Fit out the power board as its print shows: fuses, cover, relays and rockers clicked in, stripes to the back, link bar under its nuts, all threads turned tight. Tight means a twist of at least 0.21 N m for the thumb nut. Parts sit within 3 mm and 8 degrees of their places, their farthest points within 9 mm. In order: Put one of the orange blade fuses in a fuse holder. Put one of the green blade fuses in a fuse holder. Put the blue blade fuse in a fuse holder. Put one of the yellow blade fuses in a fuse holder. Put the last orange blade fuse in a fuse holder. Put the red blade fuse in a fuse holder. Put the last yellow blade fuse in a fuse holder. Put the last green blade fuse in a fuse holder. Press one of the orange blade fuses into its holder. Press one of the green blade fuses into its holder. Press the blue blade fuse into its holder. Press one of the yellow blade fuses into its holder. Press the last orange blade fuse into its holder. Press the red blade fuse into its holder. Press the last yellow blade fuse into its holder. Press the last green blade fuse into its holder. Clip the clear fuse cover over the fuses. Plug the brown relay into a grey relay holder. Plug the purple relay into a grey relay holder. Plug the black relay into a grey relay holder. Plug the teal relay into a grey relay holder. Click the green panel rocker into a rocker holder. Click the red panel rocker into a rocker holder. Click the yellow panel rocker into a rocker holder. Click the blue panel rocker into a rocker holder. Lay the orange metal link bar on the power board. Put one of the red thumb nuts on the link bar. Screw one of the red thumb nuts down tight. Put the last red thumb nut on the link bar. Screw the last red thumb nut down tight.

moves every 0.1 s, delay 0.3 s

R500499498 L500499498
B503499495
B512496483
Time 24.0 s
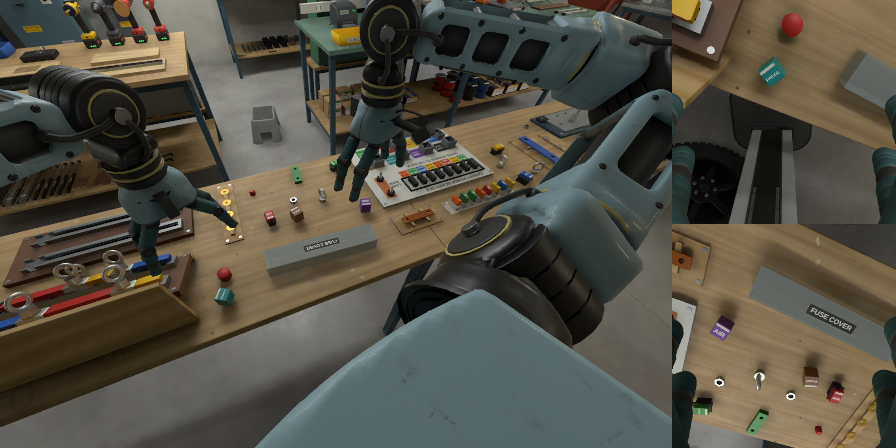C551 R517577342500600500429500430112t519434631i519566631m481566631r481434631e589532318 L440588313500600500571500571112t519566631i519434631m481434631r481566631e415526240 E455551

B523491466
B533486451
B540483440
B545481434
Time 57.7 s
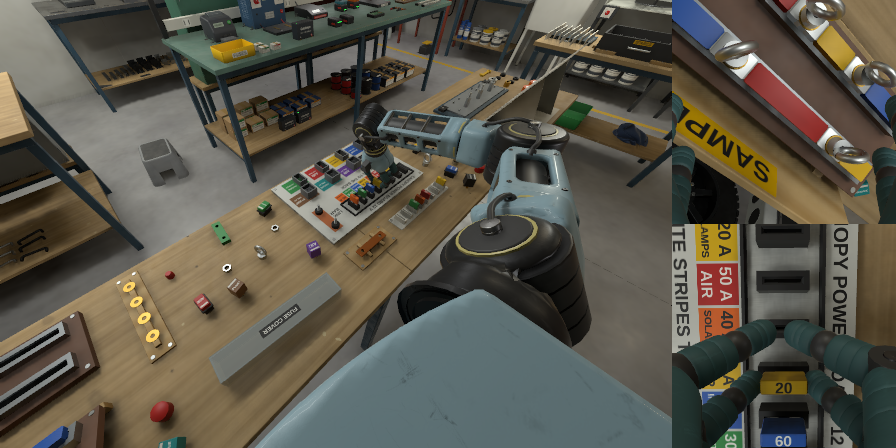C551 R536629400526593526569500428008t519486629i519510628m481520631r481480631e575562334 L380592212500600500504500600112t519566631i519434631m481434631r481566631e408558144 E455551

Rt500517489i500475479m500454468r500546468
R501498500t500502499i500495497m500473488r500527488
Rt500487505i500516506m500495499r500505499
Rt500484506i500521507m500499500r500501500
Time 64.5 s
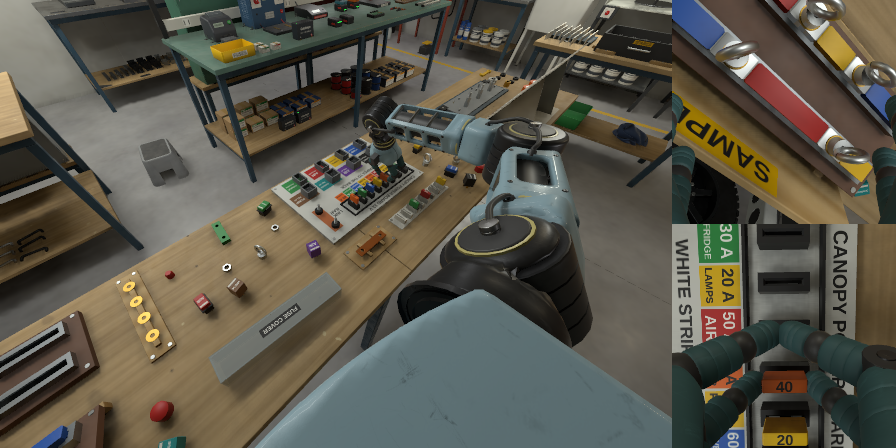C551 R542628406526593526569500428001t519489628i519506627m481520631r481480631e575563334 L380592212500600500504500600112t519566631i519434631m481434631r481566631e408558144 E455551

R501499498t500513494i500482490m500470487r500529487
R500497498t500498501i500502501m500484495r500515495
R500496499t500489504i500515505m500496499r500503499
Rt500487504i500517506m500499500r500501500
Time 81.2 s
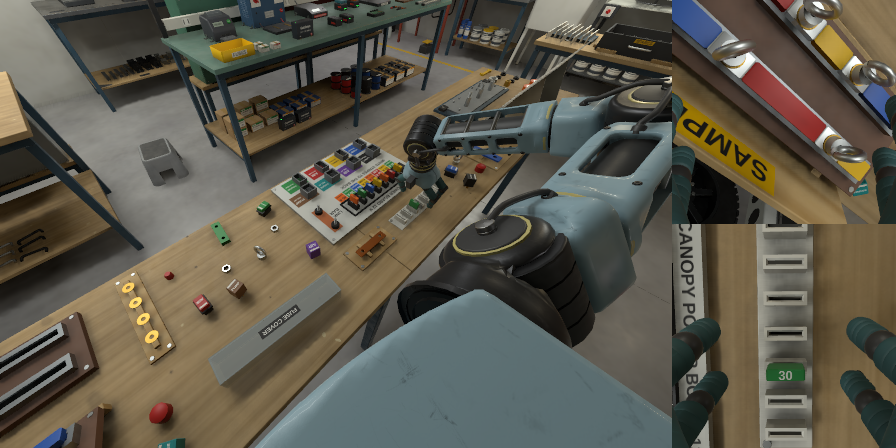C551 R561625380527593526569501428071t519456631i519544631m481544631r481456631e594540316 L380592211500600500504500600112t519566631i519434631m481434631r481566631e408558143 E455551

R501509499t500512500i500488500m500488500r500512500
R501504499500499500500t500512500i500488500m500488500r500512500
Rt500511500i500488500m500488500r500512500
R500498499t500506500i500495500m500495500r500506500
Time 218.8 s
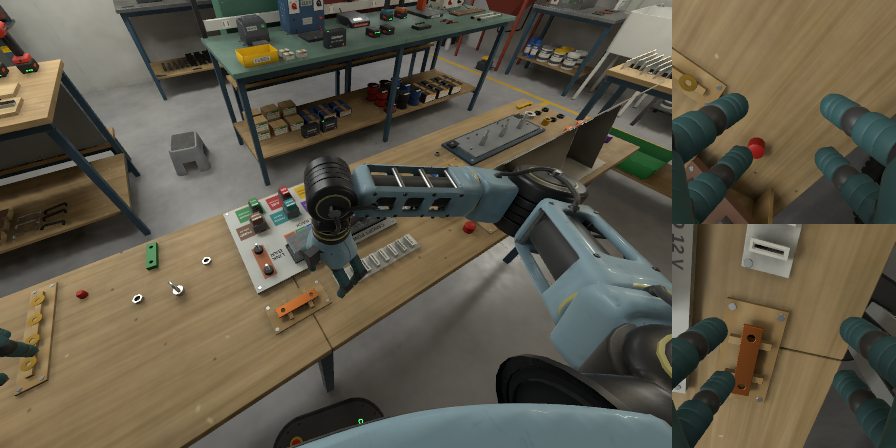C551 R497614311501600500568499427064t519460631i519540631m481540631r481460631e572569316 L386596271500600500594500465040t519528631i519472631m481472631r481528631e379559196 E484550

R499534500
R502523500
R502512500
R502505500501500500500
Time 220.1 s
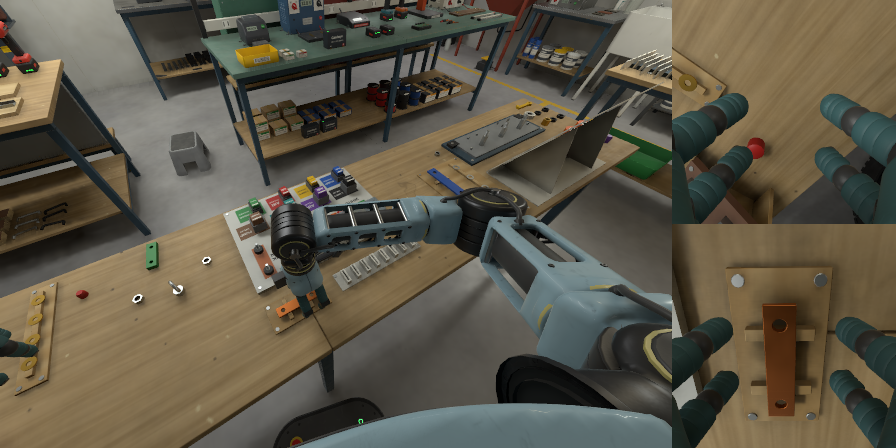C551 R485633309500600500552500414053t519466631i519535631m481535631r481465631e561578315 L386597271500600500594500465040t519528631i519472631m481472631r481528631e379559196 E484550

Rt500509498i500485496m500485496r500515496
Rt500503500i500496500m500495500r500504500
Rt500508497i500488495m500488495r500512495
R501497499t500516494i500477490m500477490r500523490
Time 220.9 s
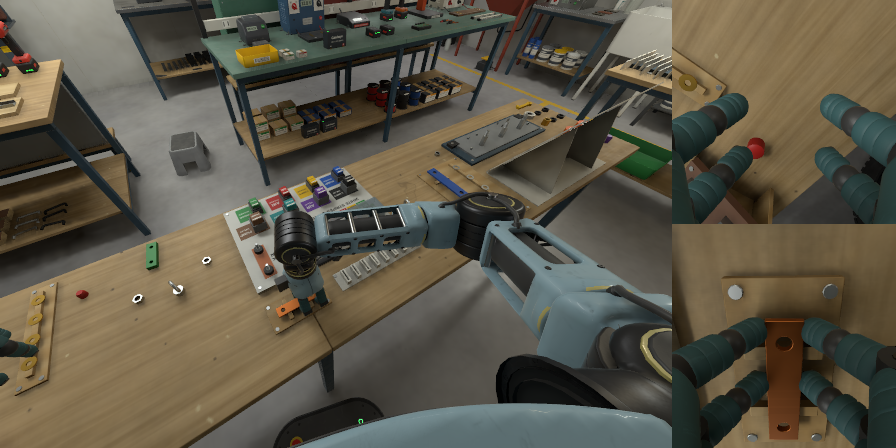C551 R485638310500600500552500414017t519484630i519517630m481516631r481483630e562580314 L386597271500600500594500465040t519528631i519472631m481472631r481528631e379559196 E484550

R491464506500517500500
R483478512500531500500
R474490518499545500500
R469497523500555500500
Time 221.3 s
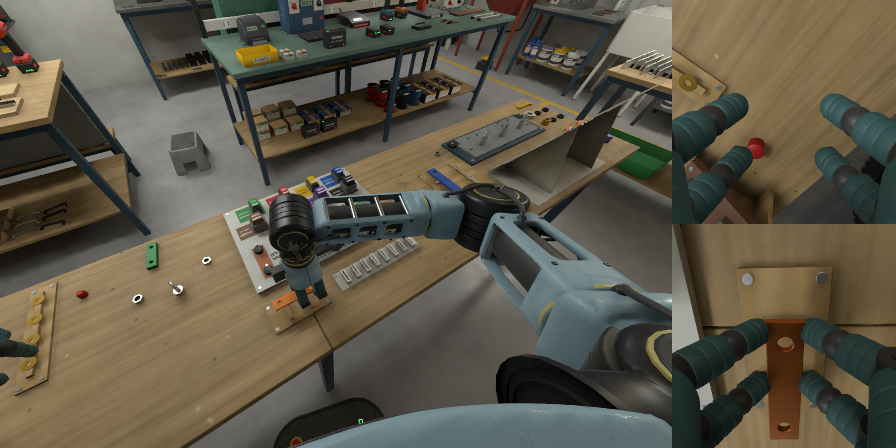C551 R484625311500600500547500412016t518485630i519517630m481516631r481484630e560575316 L386596271500600500594500465040t519528631i519472631m481472631r481528631e379559196 E484550

R465499525500561500500
R464499526501563501500
R465501525501563501500
R470506522501556501500
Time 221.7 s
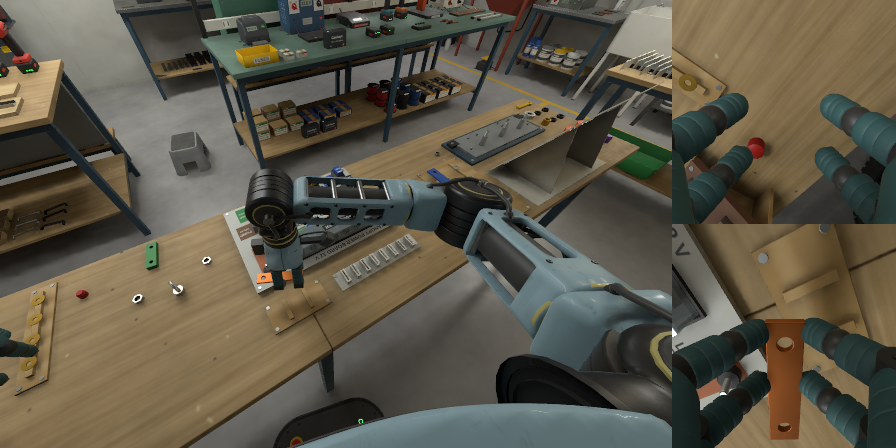C551 R476621317501600499503499400016t518485630i519517630m481516631r481484630e552575316 L386597271500600500594500465040t519528631i519472631m481472631r481528631e379559196 E484550

R476511518501546501500
R484516512501530501500
R491517507501517501500
R497512503
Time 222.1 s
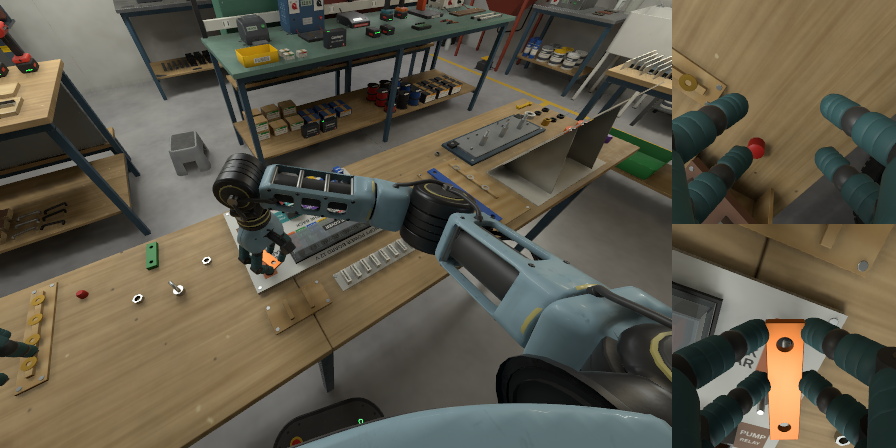C551 R464622326501600499433500426016t518485630i519517630m481516631r481484630e539575313 L386597271500600500594500465040t519528631i519472631m481472631r481528631e379559196 E484550

R500506501
hold
hold
hold
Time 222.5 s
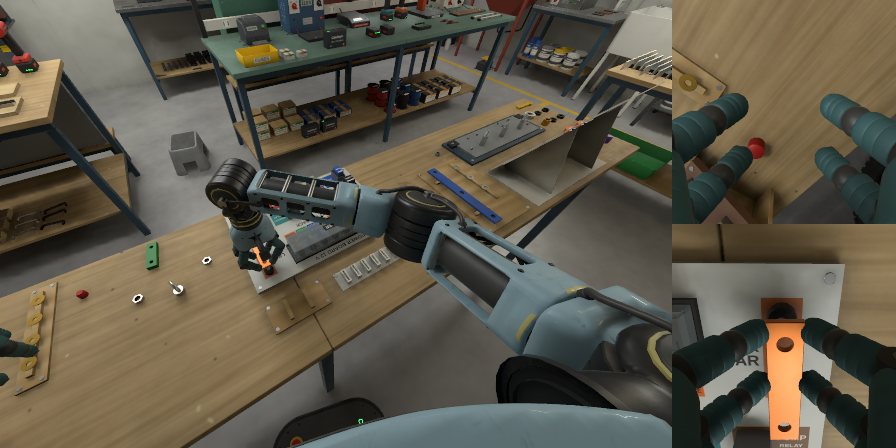C551 R459628329500600499415500448016t518485630i519517630m481516631r481484630e534576311 L386597271500600500594500465040t519528631i519472631m481472631r481528631e379559196 E484550

hold
R502499499500501500500
hold
R503500501500500500500
R503503501
R503508501
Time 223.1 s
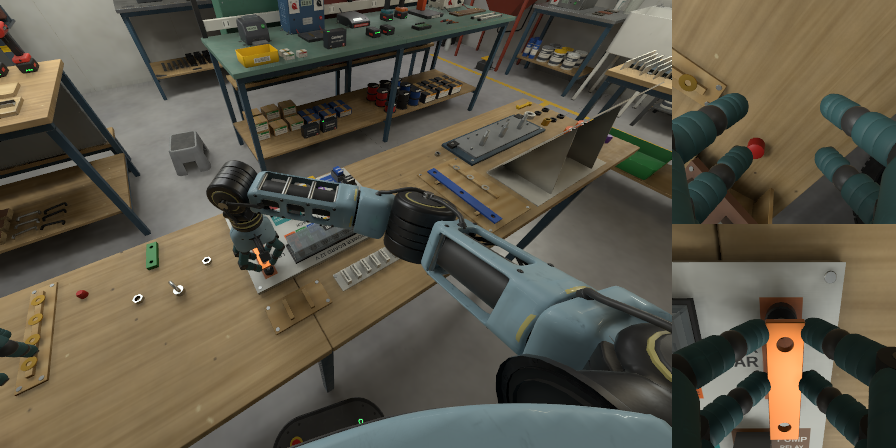C551 R459628329500600500415500448016t518485630i519517630m481516631r481484630e534576311 L386597271500600500594500465040t519528631i519472631m481472631r481528631e379559196 E484550

R502512500
R501514500t501516493r499526487
R501513499i499472486r499526487
R501511499i499472485m499472485r499526486
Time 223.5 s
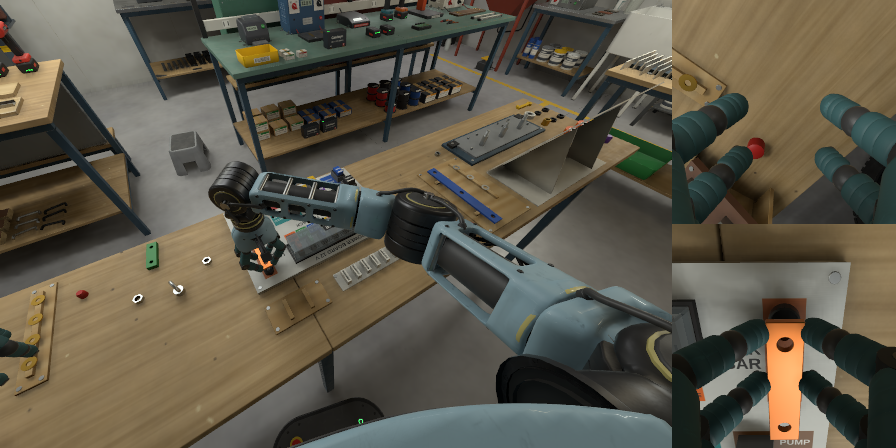C551 R459630330500600500415500448016t518485630i519517630m481516631r481484630e534577311 L386597271500600500594500465040t519528631i519472631m481472631r481528631e379559196 E484550

R501508499
hold
hold
hold
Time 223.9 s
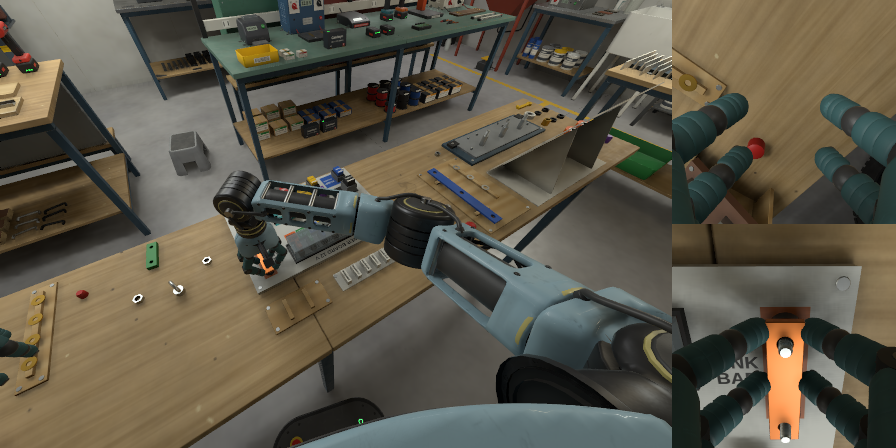C551 R459635330500600500415500448016t519485630i519517630m481516631r481484630e534579310 L386597271500600500594500465040t519528631i519472631m481472631r481528631e379559196 E484550

E508500
E529499
E560496
E593494
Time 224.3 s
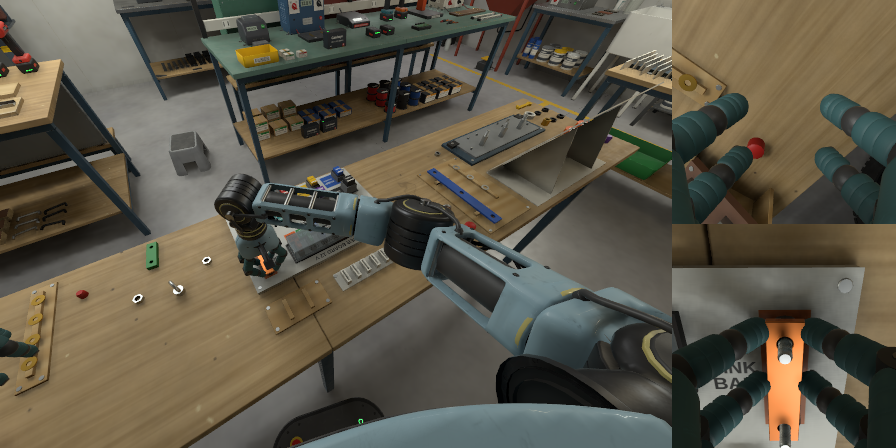C551 R459636330500600500415500448016t519485630i519517630m481516630r481484630e534579310 L386597271500600500594500465040t519528631i519472631m481472631r481528631e379559196 E484550

E620492
E637491
E642491
E635491
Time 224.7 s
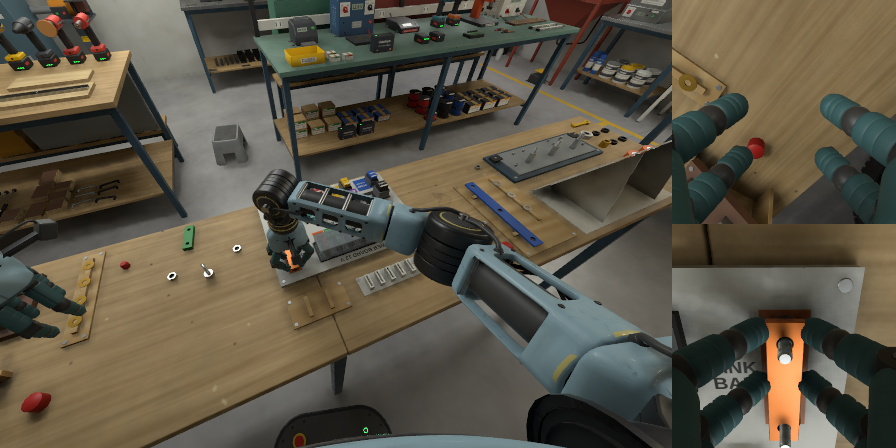C550 R480636336500600500406500466016t519485630i519517630m481516630r481484630e549579302 L396597293500600500584500446040t519528631i519472631m481472631r481528631e374559222 E496550

E614492
E583494
hold
hold
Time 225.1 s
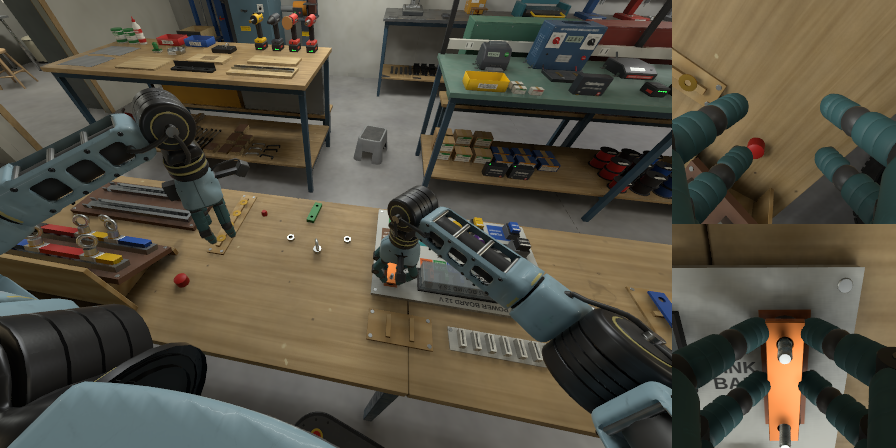C548 R543637329500600500403500525016t519485630i519517630m481516630r481484630e581580262 L449597340500600500540500408040t519528631i519472631m481472631r481528631e391560293 E530547

hold
hold
hold
hold
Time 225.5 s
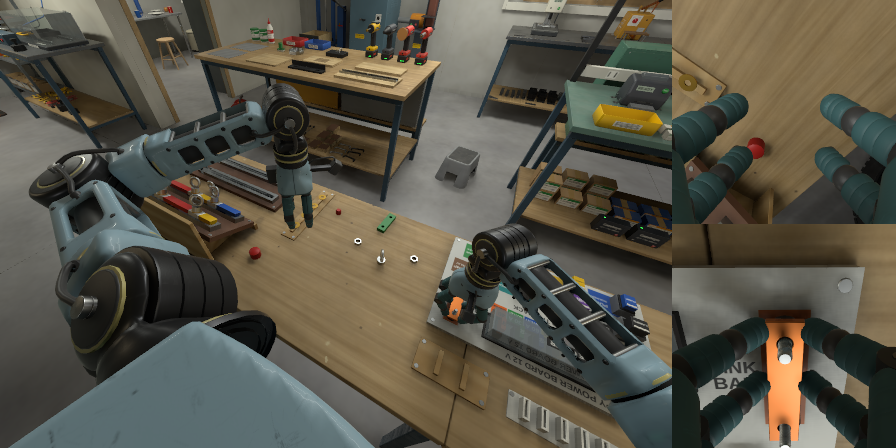C547 R569637313500600500414500551016t519485630i519517630m481516630r481484630e586581239 L482598350500600500513500401040t519528631i519472631m481472631r481528631e413560321 E546546

hold
R500499499t500511495i500480491m500481491r500518492 L493504500t500507500i500493500m500493500r500507500
R500498499t500503499i500495498m500495498r500504498 L484509502500501500500
Rt500499500i500502500m500502500r500499500 L468519505500502500500
R499498498t500497500i500504500m500503500r500497500 L454528507500503500500
R499498498t500493500i500506500m500507500r500494500 L442536509500504500500
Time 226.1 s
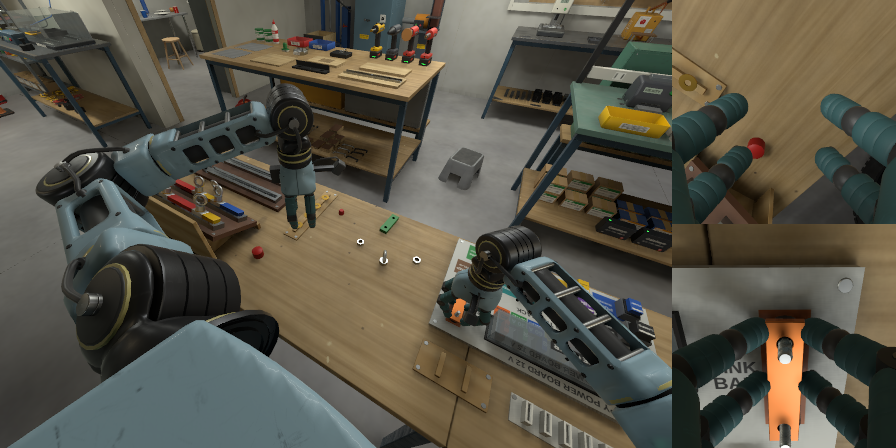C547 R569637313500600500414500551016t519484630i519517630m481516630r481484630e586580238 L482599351500600500512500401047t519532631i519469631m481469631r481531631e412561320 E546546

R499495498t500481500i500518500m500518500r500481500 L436540511500505500500
R500483498t499484501i500515500m500515500r500484500 L439541510501504501500
R502469497i500510500r500489500 L448540509501504501500
R505458490m500504500 L464542506
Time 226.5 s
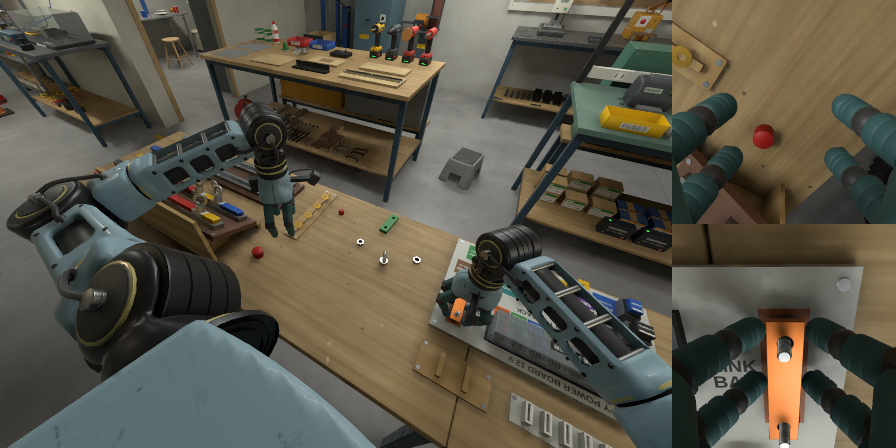C547 R569636313500600500414500551024t519481630i519521631m481520631r481480630e586580238 L468608353501600500509500400054t519535631i519465631m481466631r481534631e406567310 E546546

R511456478 L479543503
R518464461 L491536500e500501498
R526475445 L497525499e501503500
R532482433e540496443 L500512498
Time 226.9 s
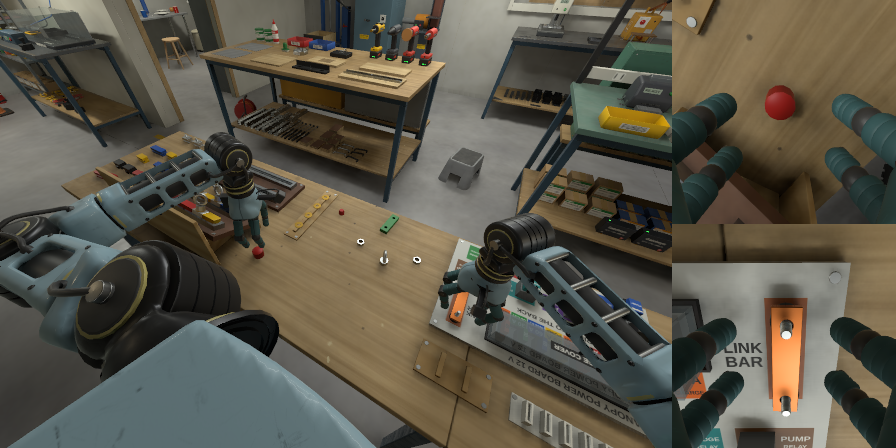C547 R570627312500600500414500551053t518465631i519534631m481534631r481466631e589577237 L449623357501600500504499400054t519535631i519465631m481465631r481535631e401570298 E546546

R534484426499499500500e538492435 L500504498
R534484424e532490430
R534485424
R535485424
